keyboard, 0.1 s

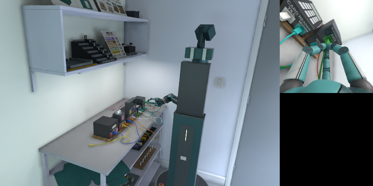R 115 722 1998, -90 18 39, 26 -49 83, 0, tips 0 -9 153, 7 4 153, -8 5 153. Base. Camera 1671, 1 30 95, 100 -4 0

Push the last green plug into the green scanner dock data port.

> a3 w1 z31
